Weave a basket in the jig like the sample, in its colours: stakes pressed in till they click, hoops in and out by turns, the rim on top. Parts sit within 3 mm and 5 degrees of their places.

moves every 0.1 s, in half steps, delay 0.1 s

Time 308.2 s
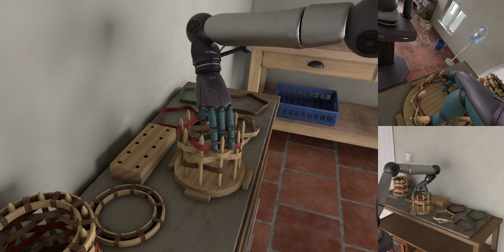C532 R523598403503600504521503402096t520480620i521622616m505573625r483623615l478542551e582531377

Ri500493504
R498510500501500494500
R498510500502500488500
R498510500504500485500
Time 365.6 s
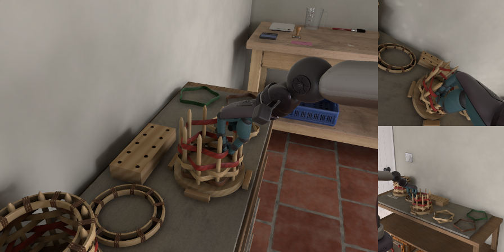C532 R527600386492599507423489563000t515541623i524551625m507552625r490543556l478542551e619533311

Rt497478501i499508501m503508499
Rt497473501i499508501m502508499
Rt498483500i499508500m498511501
Rt498493500i499508500m497513502
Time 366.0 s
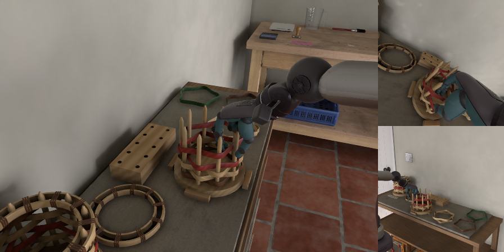C532 R527600386492599507423489563027t512519624i523561627m509562623r490543556l478542551e619533310

Rt499500500i498508499m496514502
Ri499508499m497510501
Rt500502500i499509499
Ri500510499
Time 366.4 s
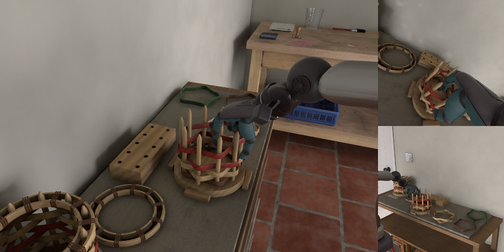C532 R527600386492599507423489563047t510513624i521571626m505578625r490543556l478542551e619533310

Ri500507500
hold
hold
hold
Re497508492
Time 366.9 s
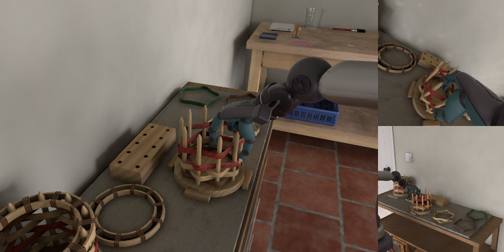C532 R527600386492599507423489563052t510514624i521581626m504580625r490543556l478542551e619533310

Re487526478
Re477544463
Re470556456
Re466564456
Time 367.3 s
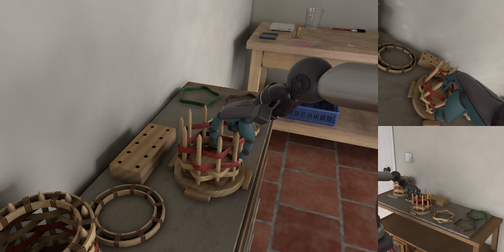C532 R527600386492599507423489563052t510514624i521581626m504580625r490543556l478542551e618537308

Re462570459
R502492502t505510501i502491500m502491500r500497510l501497509e469558468
R502476502t505513501i502489500m502488500e486526486
R502456502i502488500m501488500
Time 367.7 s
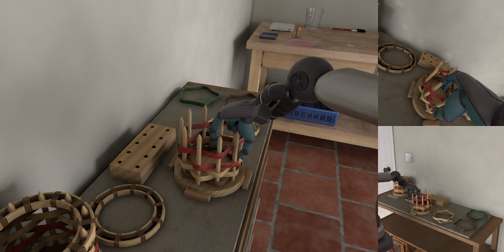C532 R527599386492599507423489563042t513519624i523576626m506575625r490541561l479540556e612548301

R502440502t502507499i500496499m500496499l500500501
R505426507t502521493i499489497m500490496r500500498l500500498
R511414519t500504499i500497499m500497499r500500501l501500500
R519418540498494500500t501511497i500493499m500493499r500500499l501500499
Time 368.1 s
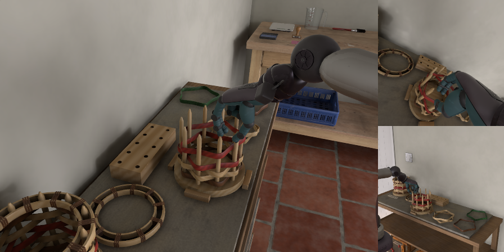C532 R527589387492599507423489563012t516537621i523564624m506563623r490540564l478539558e612547301

R533442566498482498500t499489503i501504501m500504502r500500502l500500501e508430559
R542470589497468496500r500500501e514404589
R550490606499458494500e519392614
R553500614499456494500i500501501
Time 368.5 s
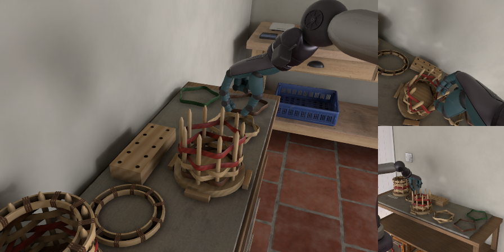C532 R533579398493600505416491553022t515529624i524566625m506566625r490540566l478539559e613536310

R556512618499456494500
R553526612499458494500
R548542601499464496500e523438644
R542552587499468496500e515458629
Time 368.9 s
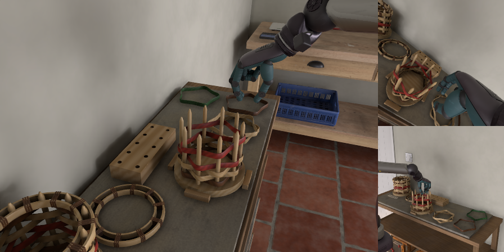C532 R542582417496600502405495530024t515527624i524566625m506566625r490540566l478539559e618518335

R538558574500472498500e491478602
R535558568500474498500e469492583
R533562566500476498500e438508565
R536570574499476496500e406524565
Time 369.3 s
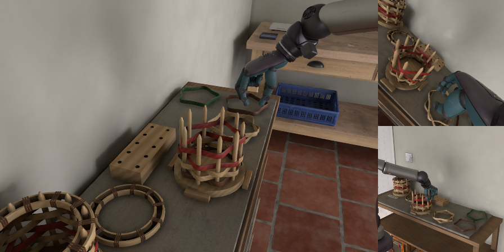C532 R548592430497600501401497513024t515527624i524566625m506566625r490540566l478539559e618513355

R539580580499474496500e389536575
R539584582499472496500e392544587
R536584572498474498500e409546591
R527578553498482498500
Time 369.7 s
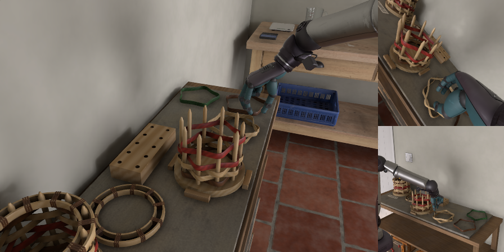C532 R554606443500600501400500497024t515527624i524566625m506566625r490540566l478539560e601518367

R518570532
R510546515
hold
hold
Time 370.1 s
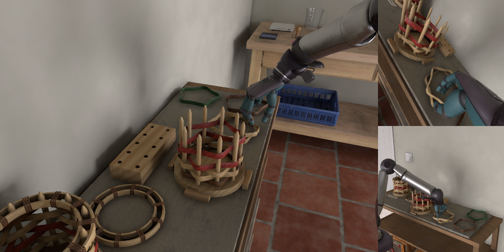C532 R557617449500600499400500491024t515527624i524566625m506566625r490540566l478539560e591524378

hold
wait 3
R499506496500496500500t500505500i500495500m500496500
R497514494500492500500
R497522496i500495500m500496500
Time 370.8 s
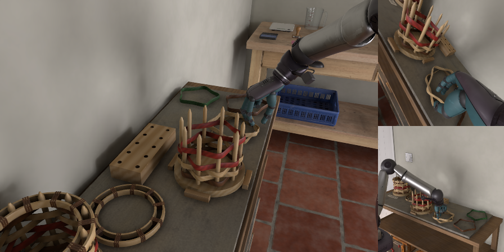C532 R557618448500600500400500490020t515529624i524564626m506564625r490540566l478539559e591524378

R500524498t500504500i500494500m500496500
R502520500i500495500m500496500
R504514499t500503500i500494499m500496500
R502506500t500504500i500494500m500496500
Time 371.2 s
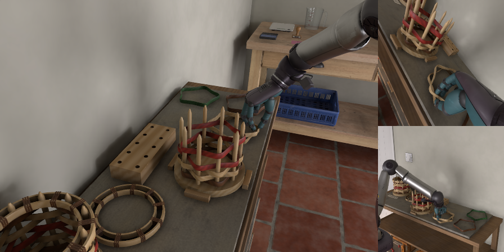C532 R556621448501600500401501488009t515534624i524557626m506559625r490540566l478539559e589525380

Ri500495500m500496500
Rt500504500i500496500m500496500
Rt500504500m500495500
Rt500499500i500499500m500495500
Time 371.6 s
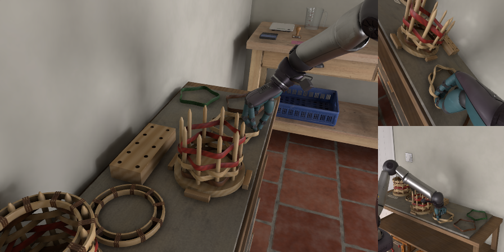C532 R556622448500600500401500488001t515537625i524552626m506554625r490540566l478539559e589526380

Rt501514495i497492497m500495497r500500499l501500499
Rt504529486i495485493m499489492r500500497l501500497
R502496500t506540477i494480489m498484489
R502472498t506537478r500500497l501500497
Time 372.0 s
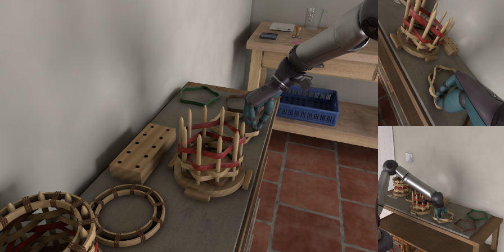C532 R556622448500600500401500488000t514540624i520551625m507552624r490540563l479539557e589526380

R502442498t506537479i497479489r500500497l501500498e521484477
R499406496i495480490l500500498e536474465
R499382494m498483490r500500497l500500498e545468462
R499368492e554466463
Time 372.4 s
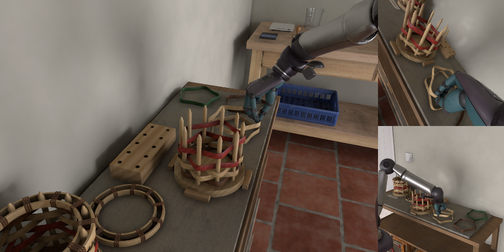C532 R556611448500600500401500488000t515540623i524550625m507552624r490540561l479539555e592523377

R499366490r500501497l500501498e554468467
R492376473e560470462
R484394452e569470455
R471426419501502504500r500501498l500501499e583468445
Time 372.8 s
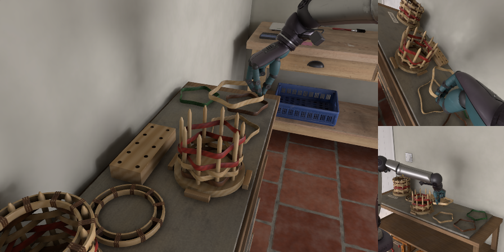C532 R555589445500600500401500488000t515540623i523551625m506552624r490541558l479540553e602517370

R462456394499504506500e602468444
R456476379499504506500e631466467
R455484375499504506500r499502499l500501499e666468516
R455486375499504506500e680478567
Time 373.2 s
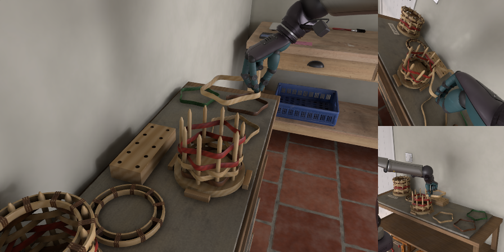C532 R547581424498600500400498490000t515540623i523551625m506552624r490542556l478541551e626510362

R453486373499504508500e657494588
R451484375499504510500
R452488381501504510500
R466510408
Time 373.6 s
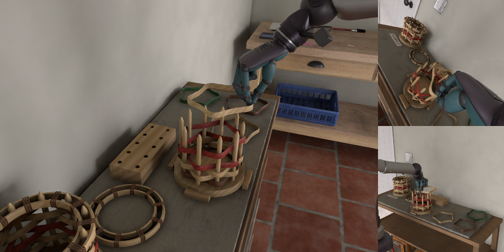C532 R539579406494600500400494492000t515540623i523551625m506552624r490543556l478542551e645509372

R478532438
R492534471
R498520488
R502506498
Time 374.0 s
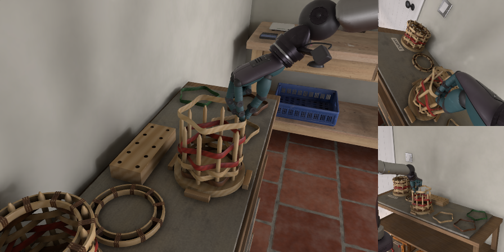C532 R535583395492600500401492493000t515540623i523551625m506552624r490543556l478542551e647510373

hold
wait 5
R502502500499508504500
R500504498497514506500
R501504496495520507500
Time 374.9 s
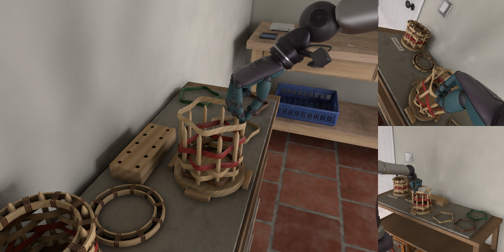C532 R535584395491600500401491494000t515540623i523551625m506552624r490543556l478542551e647510374

R499504496495520507500
R501510496497514506500
R502516498
R502522500
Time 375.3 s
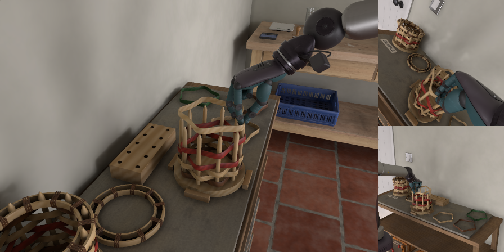C532 R535585394487599498401487506000t515540623i523551625m506552624r490543556l478542551e650510374

R502522502
R500524502
R502524500
R502528500500500498500
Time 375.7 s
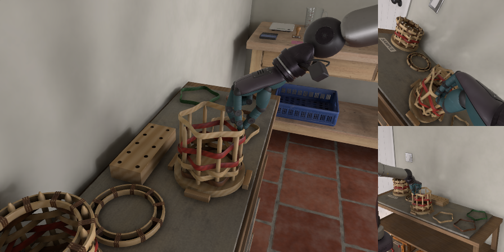C532 R535589394486599499401486506000t514540623i523551625m506553624r490543556l478542551e648510374

R500530500497500496500
R500524502
R502514502
hold
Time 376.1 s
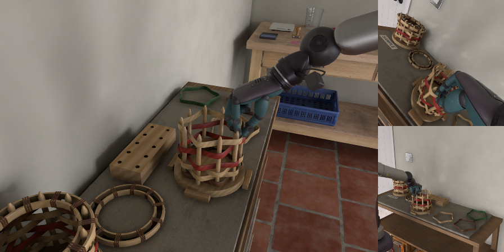C532 R534594394488599498401488506000t514540623i523551625m506553625r490543556l478542551e644509372

hold
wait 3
R502500500
Rt506536480i494479489m499483489
hold
